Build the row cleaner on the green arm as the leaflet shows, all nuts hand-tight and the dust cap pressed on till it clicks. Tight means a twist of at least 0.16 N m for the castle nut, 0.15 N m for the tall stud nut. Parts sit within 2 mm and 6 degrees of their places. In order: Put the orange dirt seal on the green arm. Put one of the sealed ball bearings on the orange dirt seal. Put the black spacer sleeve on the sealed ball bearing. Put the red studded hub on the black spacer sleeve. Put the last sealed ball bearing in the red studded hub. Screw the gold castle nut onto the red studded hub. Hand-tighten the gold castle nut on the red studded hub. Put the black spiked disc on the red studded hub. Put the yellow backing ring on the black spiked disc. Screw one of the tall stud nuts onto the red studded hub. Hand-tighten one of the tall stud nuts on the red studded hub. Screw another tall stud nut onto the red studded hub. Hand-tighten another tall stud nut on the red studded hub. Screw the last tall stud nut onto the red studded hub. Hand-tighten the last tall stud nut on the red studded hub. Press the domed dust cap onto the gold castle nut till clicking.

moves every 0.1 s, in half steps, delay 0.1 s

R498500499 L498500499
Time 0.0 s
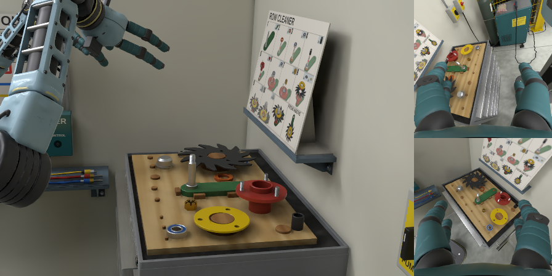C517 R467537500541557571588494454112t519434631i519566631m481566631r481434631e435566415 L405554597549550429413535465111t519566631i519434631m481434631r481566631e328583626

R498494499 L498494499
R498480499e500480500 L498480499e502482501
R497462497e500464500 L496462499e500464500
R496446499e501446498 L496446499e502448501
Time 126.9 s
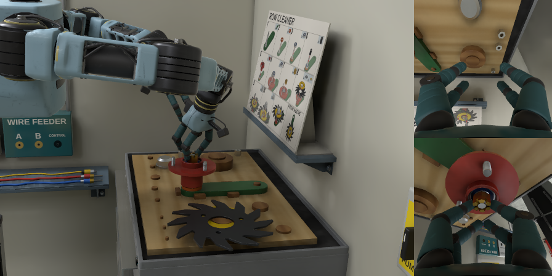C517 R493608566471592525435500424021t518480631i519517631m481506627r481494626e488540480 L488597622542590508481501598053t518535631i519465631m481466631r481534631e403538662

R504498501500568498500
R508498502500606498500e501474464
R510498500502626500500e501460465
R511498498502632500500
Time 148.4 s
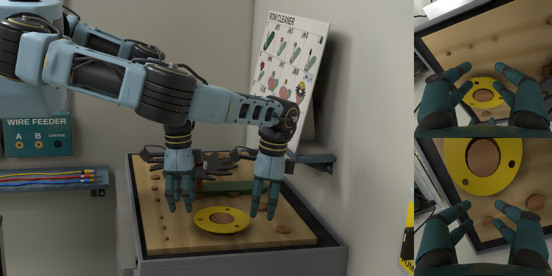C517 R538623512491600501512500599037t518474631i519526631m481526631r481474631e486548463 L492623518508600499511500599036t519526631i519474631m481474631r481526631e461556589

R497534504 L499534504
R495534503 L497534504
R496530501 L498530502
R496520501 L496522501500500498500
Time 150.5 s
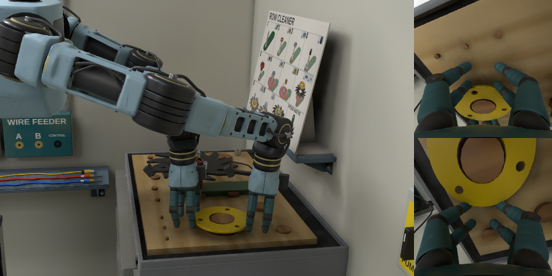C517 R536631513492600501512500599038t518474631i519528631m481519630r481480630e485552464 L495631517508600499512500599036t519526631i519474631m481472632r481527631e459560586

R487474503t501501500r500497501 L507472504m500504499
R487466503 L507462504
R487450503t501503500i500494499m500499500r500501500 L507448504m500505499r500496499
R487434503i500493499m500497500r500503500e506468489 L505432503
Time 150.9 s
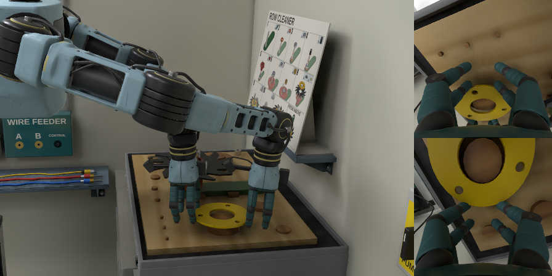C517 R535627513493600501512500599040t518473631i519529631m481523630r481476631e485551463 L495628517508600499512500599036t519526631i519474631m481472631r481528632e460558587

R487412503t501504499r500503499 L505410505
R484398507t501503499i500494499m500499500 L504394511m500506499r500496499e517450516
R476396530500500502500t501502499i500495499m500501500r500499500 L496392532500502498500r500495499
R466408556i500496499m500502500r500498500 L486406558
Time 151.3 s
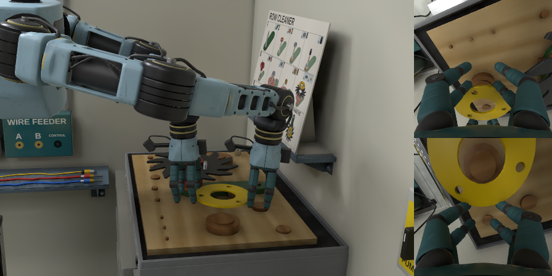C517 R535614513493600501512500599039t518473631i519529631m481520630r481478630e485544459 L495614518508600499512500599036t519526631i519474631m481472631r481527631e462553589

R455438589499502504500t501501500m500503500r500497500 L476438589m500507498
R447470610 L467470612
R442494623t501503500i500494499m500499500r500501500 L463494623r500495499
R440506623t501505499i500491498m500495499r500505499e510502582 L461504623m500507498
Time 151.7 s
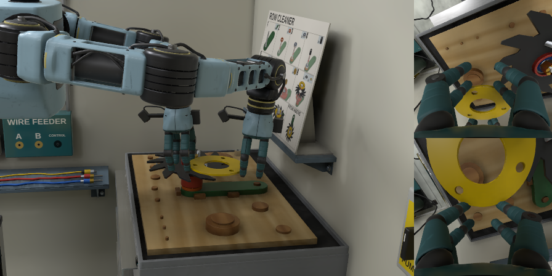C517 R530602525493600501513500599040t518472631i519529631m481523630r481476630e487540465 L490602530509600499513500599036t519526631i519474631m481473631r481527631e463548605

R441510621t501506499i500490498m500494499r500506499 L460506618502500500500m500508498
R442510615m500496499r500504499 L460508614r500494499
R444508605502500500500t501503499i500493499m500501500r500500501 L465508603e447496597
R451508592t501502500i500494499r500497501 L471506590m500508499e451490582
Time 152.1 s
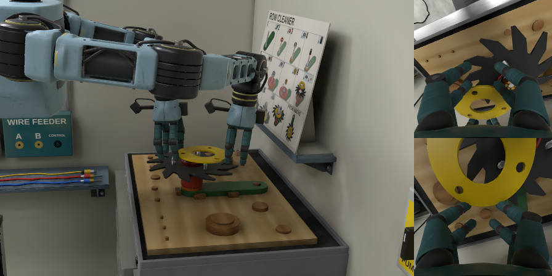C517 R523603546492600500514501599039t518474631i519529631m481518630r481481629e488541479 L482603551508600498514500599036t519526631i519474631m481473631r481527631e455549625

R459506571t501501500i500495499m500504501r500496501 L480504569
R467504552i500496499m500504501r500496500 L488502551m500509499
R476500530t501501500 L496500528500500498500
Ri500497500 L502498511m500509498r500493499
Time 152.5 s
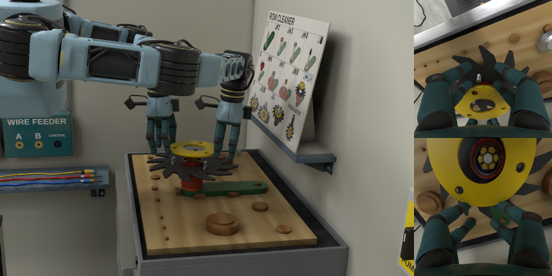C517 R517605559493600500514501599040t518473631i519529631m481521630r481478630e487542490 L477605565508600499514500599036t519526631i519474631m481473631r481527631e447548637

Ri500496499 Lm500509498
Rt501503499i500494499m500499500r500501500
Ri500493499m500498500r500502500
R487500502t501504499i500492499m500497499r500503500 L506498499
